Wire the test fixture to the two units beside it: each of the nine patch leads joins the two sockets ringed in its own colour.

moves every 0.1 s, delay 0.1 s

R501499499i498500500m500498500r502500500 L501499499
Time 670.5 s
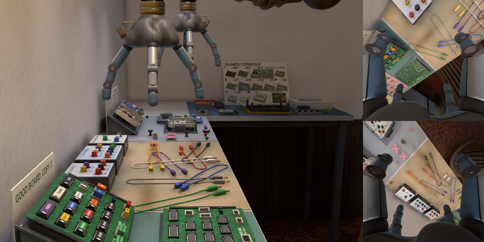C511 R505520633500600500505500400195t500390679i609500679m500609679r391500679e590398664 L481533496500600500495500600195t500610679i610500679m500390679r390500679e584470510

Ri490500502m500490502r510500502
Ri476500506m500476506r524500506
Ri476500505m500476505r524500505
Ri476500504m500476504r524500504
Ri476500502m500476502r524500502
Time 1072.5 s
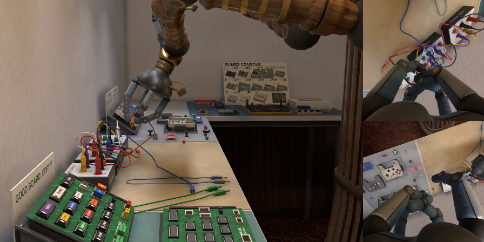C511 R488508667507599487412500452000t500519651i542500679m500475607r459500679e578462714 L461562578453586481524491403000t500480651i505500670m500524607r481500679e499469489

Rt500506493 L499485485518498499500e503499449
Rt500506492 L498487483519498500500e505505448
Rt500506493 L496489481519498501500e508508444
L495490480519498501500
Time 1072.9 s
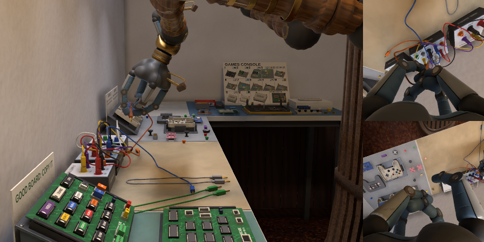C511 R489508667507599487412500452000t500520649i542500679m500475607r459500679e578463714 L460556572453588504527519405000t500480650i505500670m500523608r481500679e501469465

Rt500506494 L493493480519498501500
Rt500506494 L492496480518499502500
L490499479518499503500
L489502478519498504500e520536449
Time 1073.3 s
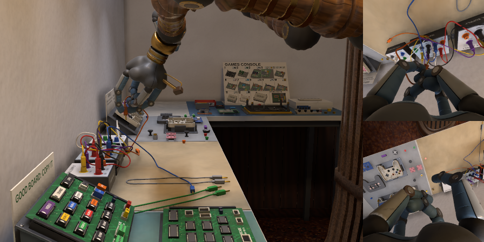C511 R489508667507599487412500452000t500519651i542500679m500475607r459500679e578463714 L456553564451583527528544415000t500480651i505500670m500524607r481500679e507479440

L487506478519498505500e522541454
Re495501499 L486510478518499505500e525547457
Rt500506492 L485517478517498505500e527557462
L486525480516498506500e528562470
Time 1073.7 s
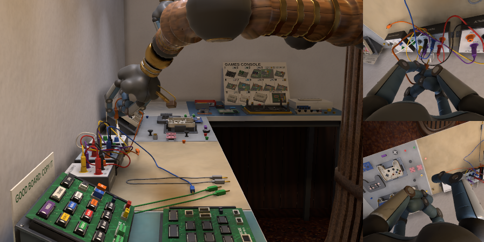C511 R489508667507599487412500452000t500520650i542500679m500476607r459500679e578463714 L450556556445569547527568431000t500480651i505500670m500523608r481500679e518499421

Rt500506493 L491528485512499505500
Rt500506494 L496525492507500503500
L499518497
L501508499
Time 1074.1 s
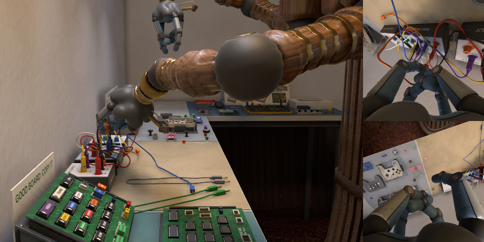C511 R489508667507599487412500452000t500520650i542500679m500475607r459500679e578463714 L445567551441559556524579443000t500480651i505500670m500524607r481500679e526516415

Rt500506493 L501502499
L501500499
Rt500506493
Rt500506493
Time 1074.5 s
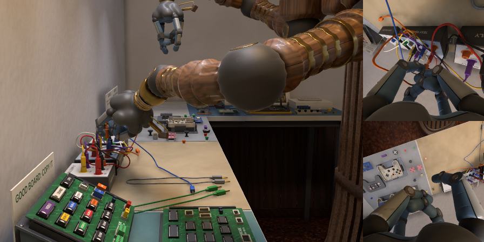C511 R489508667507599487412500452000t500519650i542500679m500476607r459500679e578463714 L445568551441558556524579443000t500480651i505500670m500524607r481500679e526517415

Ri498500500r502500501
Ri490500501r510500501
Rt500506494r510500501
Ri490500501r510500501
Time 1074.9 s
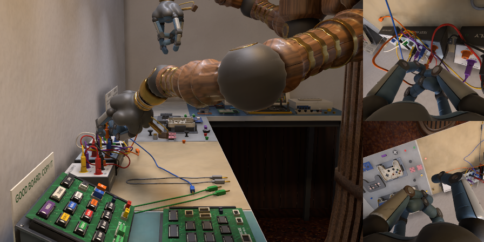C511 R488508667507599487412500452000t500520650i540500679m500475607r460500679e578463714 L445568551441559556524578443000t500480650i505500670m500524608r481500679e526517415

Ri490500501r510500501
Ri489500500r511500500
Ri489500498r511500498
Ri492500498
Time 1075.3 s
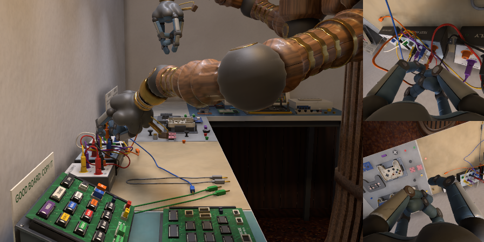C511 R489508667507599487412500452000t500519651i526500681m500476607r475500681e578463714 L445568551441559556524578443000t500480651i505500670m500524607r481500679e526517415

Rt500506492
hold
Rt500506493
Rt500506494
hold
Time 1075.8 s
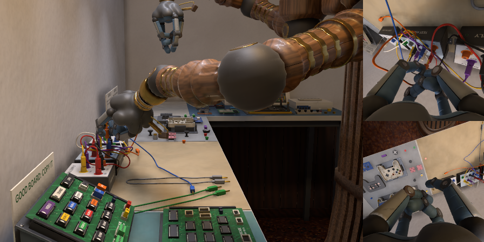C511 R489508667507599487412500452000t500520650i520500679m500475607r480500679e578463714 L445568551441559556524578443000t500480651i505500670m500524608r481500679e526517415

hold
R501502492500499502500t500507491
R500508481501497506500
R498513470501496509500e498509502
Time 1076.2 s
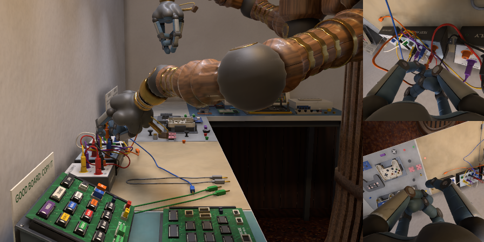C511 R488510663504599488414497450000t500520648i520500679m500476607r480500679e578464714 L445568551441559556524578443000t500480651i505500670m500524607r481500679e526517415

R498517463500495512500e499513503
R497520459500494513500t500506493e497515503
R497521458500493514500t500506494e495518503
R497522457499494515500t500506494e494522503
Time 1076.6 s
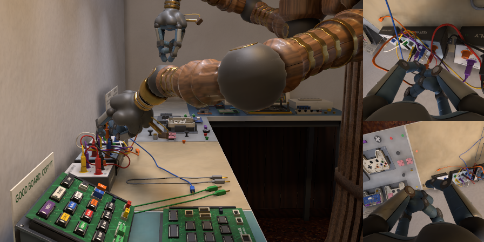C511 R486518648489599489419484443000t500520649i520500679m500476607r480500679e578468715 L445568551441559556524578443000t500480650i505500670m500524608r481500679e526517415

R497522456498494515500t500506495e494521503
R497523456498494515500t500506494
R497524456497495514500
R496524457496495514500t500506491
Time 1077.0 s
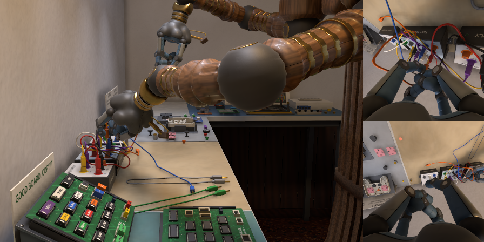C511 R483530627467593484431465437000t500520650i520500679m500476607r480500679e574479716 L445568551441559556524578443000t500480651i505500670m500524607r481500679e526517415

R496524458496495515500t500506491e486529498
R496525458496496515500
R496525458495496514500t500506493
R496526458494496514500
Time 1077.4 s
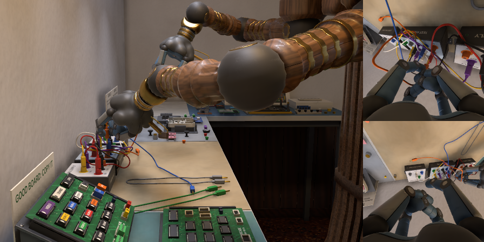C511 R479541609449583477445448435000t500520648i520500679m500476607r480500679e567493715 L445568551441559556524578443000t500480650i505500670m500523608r481500679e526517415

R495527459494497514500t500506494
R496521468495498510500t500506494e485540490
R499509484498499505500t500506495
hold
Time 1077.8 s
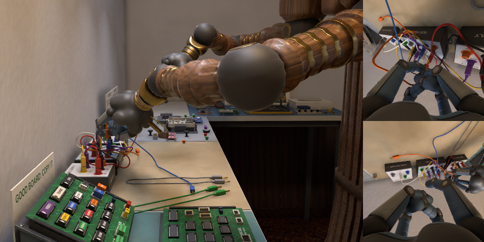C511 R477549596439573470455437437000t500520650i520500679m500476607r480500679e561508712 L445569551441559556524578443000t500480651i505500670m500524607r481500679e526517415

hold
Rt500506491
hold
Rt500506491
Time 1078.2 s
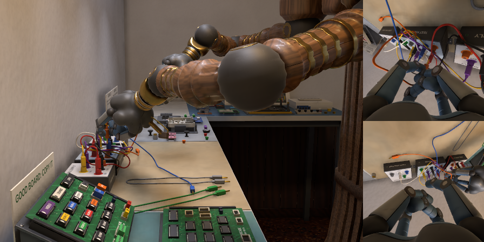C511 R477549596439573470455437437000t500520648i520500679m500476607r480500679e561509712 L445568551441559556524578443000t500480650i505500670m500523608r481500679e526517415

hold
R501500499500499500500
R499503496499497501500t500506494
R498506493499494502500t500506494
R497509490499491503500t500506495
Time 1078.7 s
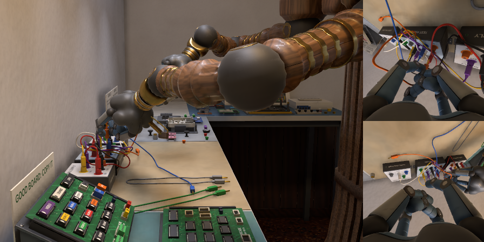C511 R476550595439572467458436436000t500520649i520500679m500475607r480500679e562510712 L445568551441559556524578443000t500480651i505500670m500524607r481500679e526517415

R496511487498488504500
R495514485498486504500t500506494
R493515485497485505500t500506491
R493516484497485504500
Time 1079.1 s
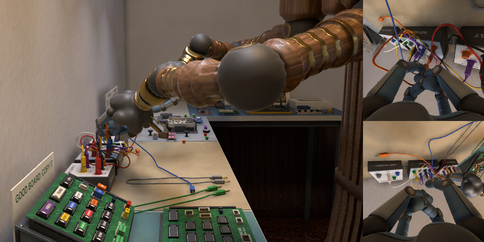C511 R474556589443568455475432431000t500520650i520500679m500476607r480500679e565515712 L445568551441559556524578443000t500480651i505500670m500523608r481500679e526517415

R494516484497485504500e495497499
R494515484496485504500t500506493e492493498
R494514485496486503500e488490497
R495511487497488502500t500506494e486489497
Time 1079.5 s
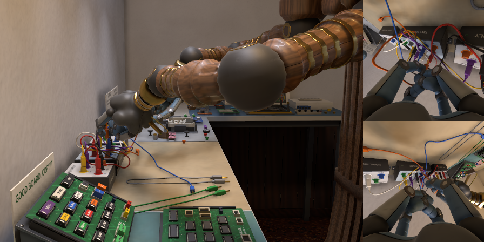C511 R471563581451562439494428431000t500520648i520500679m500476607r480500679e562513711 L445569551441559556524578443000t500480651i505500670m500524607r481500679e526517415

R495509489497491502500t500506494e486490496
R495509489498495501500t500506495e486499494
R494509488
R495509488t500506494
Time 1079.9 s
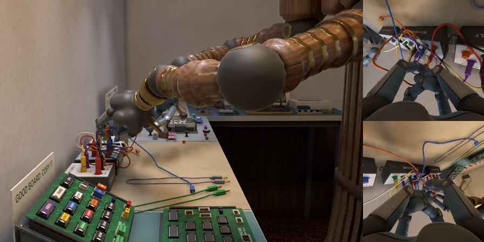C511 R468568576457559432504425434000t500520650i520500679m500476607r480500679e556513709 L445568551441559556524578443000t500480651i505500670m500524607r481500679e526517415

R495508489t500506491
R496506490
R497505492
R497504493t500506493
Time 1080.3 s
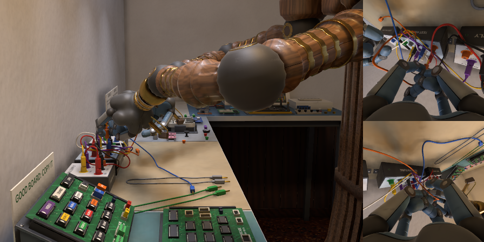C511 R465571572457559432504425434000t500520648i520500679m500476607r480500679e552518706 L445568551441559556524578443000t500480650i505500670m500524608r481500679e526517415

R498503495
Rt500506494
R501500499t500506494
Rt500506495
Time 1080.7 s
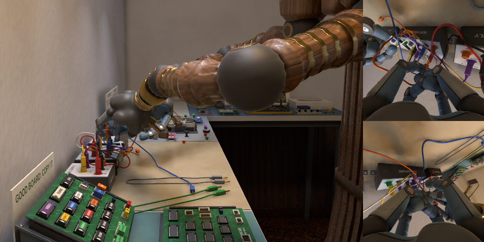C511 R464573570457559432503425433000t500520649i520500679m500475607r480500679e551519705 L445568551441559556524578443000t500480651i505500670m500524607r481500679e526517415

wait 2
Rt500506491
R501499499t500504495m500499502
Rt500504495
Rt500505494
Rt500505494
hold
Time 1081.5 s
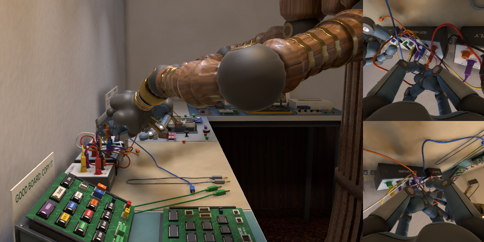C511 R464573570457559432503425433000t500520649i520500679m500476606r480500679e551519705 L445568551441559556524578443000t500480651i505500670m500524607r481500679e526517415

Rt500505494
hold
Ri496500500r504500500
Ri492500496r508500496
Rt500504495i492500496m500499502r508500496
Rt500504495i492500496r508500496
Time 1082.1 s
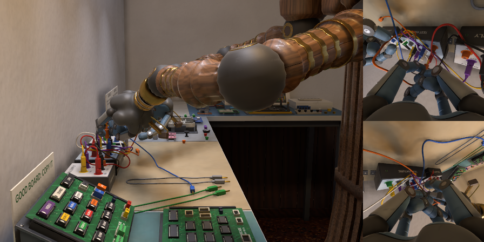C511 R464573570457559432503425433000t500521648i514500677m500477607r486500676e551519705 L445568551441559556524578443000t500480651i505500670m500524608r481500679e526517415

Ri492500495r508500495
Rt500504495i492500495r508500495
Rt500504494i492500495r508500495
Ri492500495r508500495
Rt500505494
Rt500505493
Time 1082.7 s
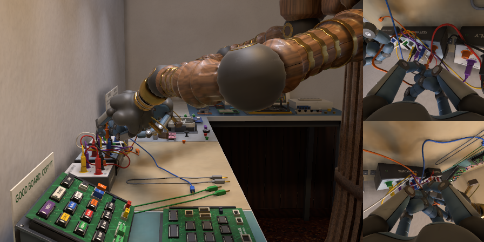C511 R464573570457559432503425433000t500521647i510500674m500476606r490500674e551519705 L445568551441559556524578443000t500480650i505500670m500524608r481500679e526517415

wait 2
Rt500506493
R502498499t500504494
R506495499m500499502
R509491499t500504495
R510489499t500504494
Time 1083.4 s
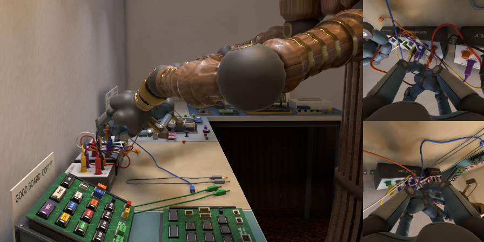C511 R466572570457559432503425433000t500521645i510500674m500477606r490500674e552519705 L445569551441559556524578443000t500480651i505500670m500524607r481500679e526517415

R511489499t500505494
R511490499
R511490499t500505493
R511489499t500505493
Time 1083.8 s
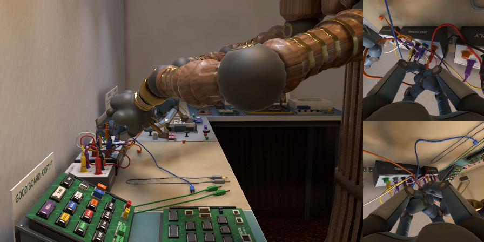C511 R470567570457559432503426433000t500521646i510500674m500476605r490500674e555518707 L445568551441559556524578443000t500480650i505500670m500524608r481500679e526517415

R510490499
R507494499t500505494
R503497499
hold
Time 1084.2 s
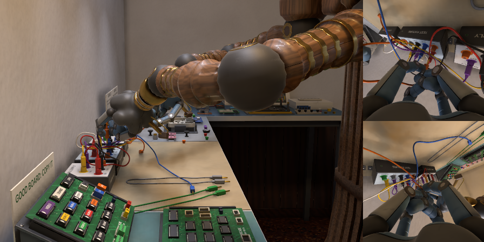C511 R473564570457559432503426433000t500521645i510500674m500477606r490500674e556517708 L445568551441559556524578443000t500480651i505500670m500524607r481500679e526517415

Rt500504494
hold
hold
R504495500t500505494 L504502495501499501500
R506492500t500505493 L506505490
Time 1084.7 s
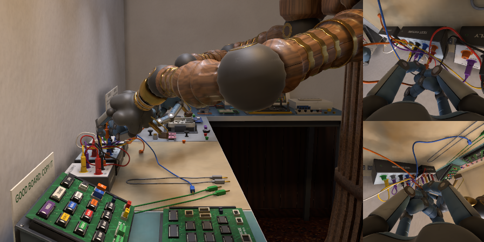C511 R473564570457559432503425433000t500521645i510500674m500476605r490500674e556517708 L445568551441558556524579443000t500480650i505500670m500524608r481500679e527518415

R507490499 L506508490501499501500
R506491499t500505493 L504510494501499501500
R504494500t500505494 L503511497
Rt500505495 L501511498e502507501
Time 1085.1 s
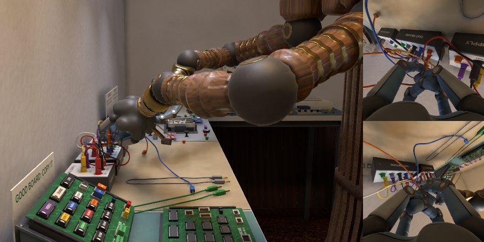C511 R475560570457559432503426433000t500521645i510500674m500476605r490500674e557515709 L447573547439557556524580444000t500480651i505500670m500524607r481500679e531524413

Rt500505494 L501507499e500503501
L501502500e499501501
R502499499t500504495i492500495 L501500500e499500501
Le499499500
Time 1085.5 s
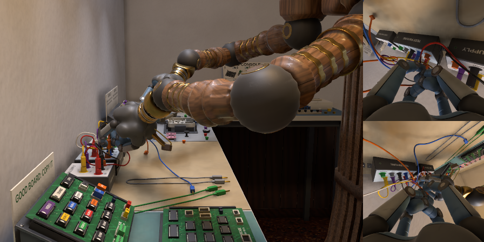C511 R475560570457559432503425433000t500521645i510500674m500477606r490500674e557515709 L447575547439557556524580445000t500480650i505500670m500523608r481500679e531525413

Rt500504494
L501499499
Rt500505494
Rt500505493 L503499496
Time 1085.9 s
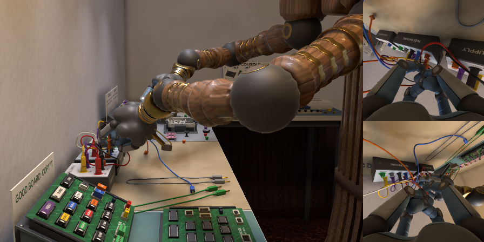C511 R475560570457559432503425433000t500521645i510500674m500476605r490500674e557515709 L447576547439557556524580444000t500480651i505500670m500524607r481500679e531525413

L505499493
Rt500505494 L504499494
hold
hold
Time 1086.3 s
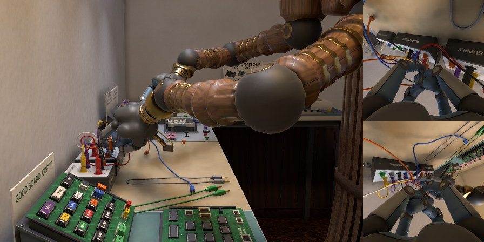C511 R475560570457559432503425433000t500521646i510500674m500477605r490500674e557515709 L448576545439557556524580444000t500480650i505500670m500523608r481500679e533525411

Rt500504494
Rt500504495
hold
Rt500504494
L500498503
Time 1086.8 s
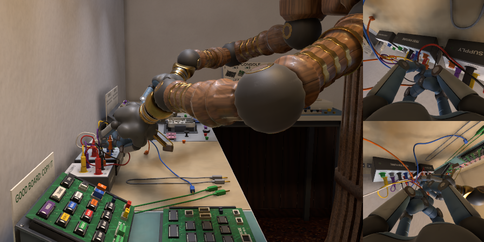C511 R475560570457559432503425433000t500521646i510500674m500477605r490500674e557515709 L448576545439557555524580444000t500480651i505500670m500524607r481500679e533525411

Rt500505494 L498498507
Rt500505493 L497498507
L497499505
Rt500505494 L498499504
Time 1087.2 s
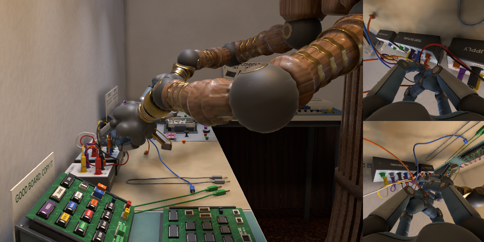C511 R475560570457559432503425433000t500521645i510500674m500476604r490500674e557515709 L447575548439557555524580444000t500480650i505500670m500523608r481500679e530525414

L499499504
L499499504
Rt500504494 L499499505
Rt500504495 L499499504
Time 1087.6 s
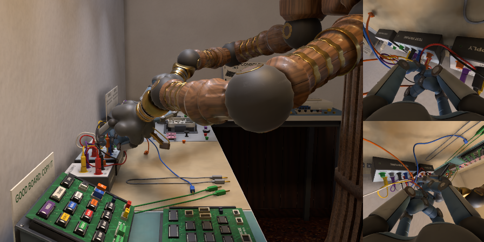C511 R475560570457559432503425433000t500521645i510500674m500477606r490500674e557515709 L446575550439557555524580444000t500480651i505500670m500524607r481500679e529525415

hold
Rt500504494
hold
Rt500505494
Rt500505493
hold
Rt500505494 L501500501
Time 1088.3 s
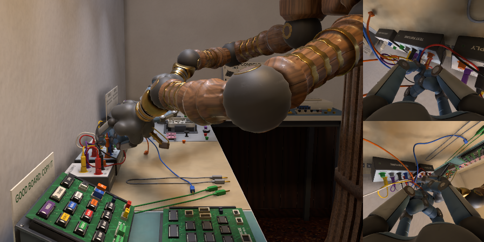C511 R475560570457559432503425433000t500521645i510500674m500476604r490500674e557515709 L445575551439557555524580444000t500480650i505500670m500524608r481501679e529526416

L501500502500501500500
hold
Rt500504494
Rt500504495 L501501500
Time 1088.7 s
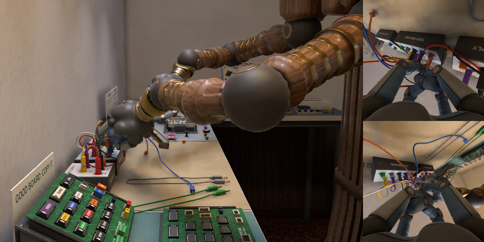C511 R475560570457559432503425433000t500521645i510500674m500477605r490500674e557515709 L445575551440557556523580444000t500480651i505500670m500524607r481500679e528525416

L501502501
Rt500504494 L500503501
L500503501
Rt500505494 L501503500
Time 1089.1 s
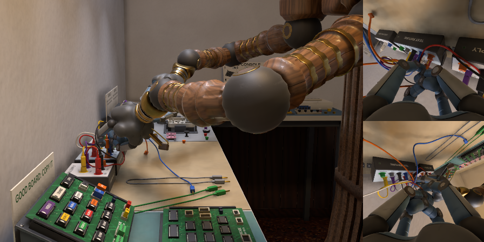C511 R475560570457559432503425433000t500521645i510500674m500476605r490500674e557515709 L445576551440557556523580444000t500480650i505500670m500523608r480500679e528526416

Rt500505493 L501504500
hold
R501499500t500505494
Rt500505495
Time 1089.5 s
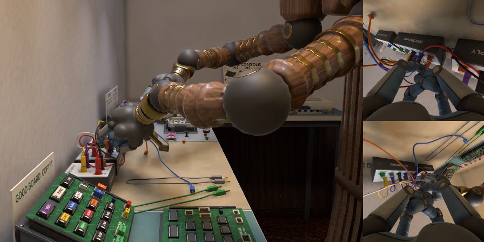C511 R475560570457559432503425433000t500521645i510500674m500476604r490500674e557515709 L445577551439557556523580444000t500480651i505499670m500524607r480500679e529527416

Rt500505494
Rt500504494 L501502501e497497502
Rt500504495 L501505501
Rt500504495 L500508501
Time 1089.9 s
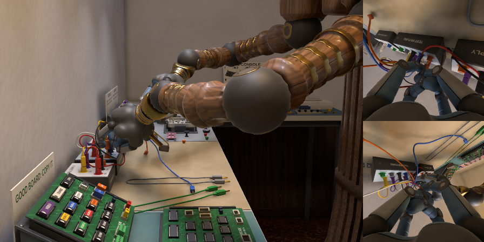C511 R475560570457559432503425433000t500521645i510500674m500477605r490500674e557515709 L445577551439557556523580444000t500480650i505499670m500523608r480499679e528526416

Rt500504494 L500509501
L501509501
Rt500505494 L500510501
Rt500505493 L500509501
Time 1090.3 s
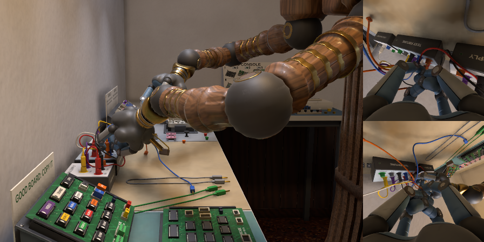C511 R475560570457559432503426433000t500521645i510500674m500476605r490500674e557515709 L446580551439557556523580444000t500480651i504497669m500524607r480498680e529529417

L500507502t500494493
Rt500505494 L500508502
Rt500505495
Rt500505494 L499506502
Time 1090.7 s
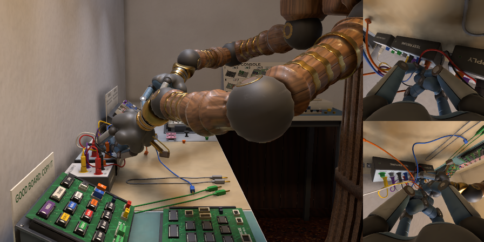C511 R475560570457559432504426433000t500521645i510500674m500476605r490500674e556515709 L446581551439556556523580444000t500480651i504495668m500524607r479497680e530530417

Rt500504494 L499505502t500494491i487506491
Rt500504495 L499504502
Rt500504495
Rt500504494
hold
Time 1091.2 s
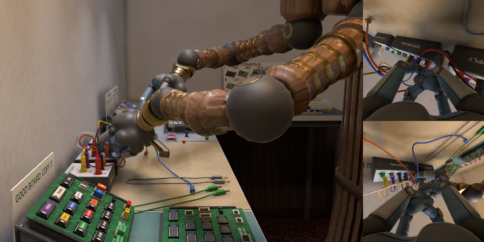C511 R475560570457559432503425433000t500521645i510500674m500476605r490500674e556515709 L446581551439556556523580444000t500480648i504495668m500524607r479498680e530530417

Rt500505494
Rt500505493 Lt500494495i512500507r501503499
Li511500502r502505498
Rt500505494 Li510500501r503507497
Rt500505495 Lt500492490i510499500r503507497
Rt500505494 Lt500489485i513499505r502502500
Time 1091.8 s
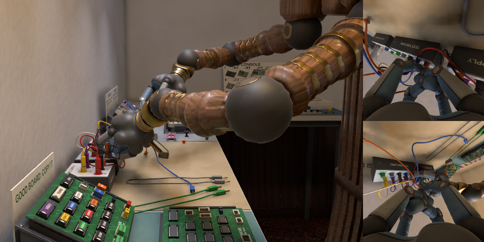C511 R475560570457559432503426433000t500521645i510500674m500476604r490500674e556515709 L445582551439557555523580444000t500480650i511496669m500524608r480501678e529530417

Rt500504494 Lt500488483i510499505r501499501
Rt500504495 Lt500490485r501496503
Rt500504495 Lt500493489i503500502m500502506r501497501
Rt500504494 Lt500495493i500502503r501499500
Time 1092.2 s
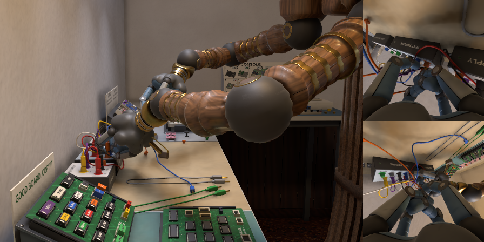C511 R475560570457559432503425433000t500521645i509500674m500477605r490500674e557515709 L445582551439557555523580444000t500479646i521495673m500524607r479499680e529530417

Rt500504494i492500495 Lt500495495i497503502
Rt500505494m500499503 Lt500495496i496503502r501501499
Rt500505493 Lt500495496i498502503
Rt500505493 Lt500492493i500501503
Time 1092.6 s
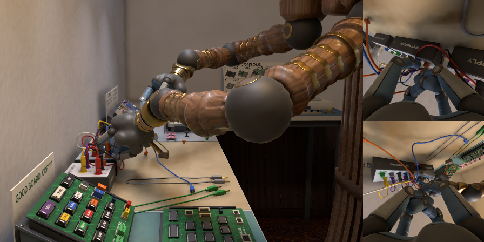C511 R475560570457559432503425433000t500521645i509500674m500476605r490500674e557515709 L445582551439557555523580444000t500480649i519499675m500525607r478499680e529530417

Rt500505494 Lt500487483i501501503
Rt500505495 Lt500487480r502501499
Rt500505494 L501501502t500488481
Rt500504494 L501500502500501499500m500503505
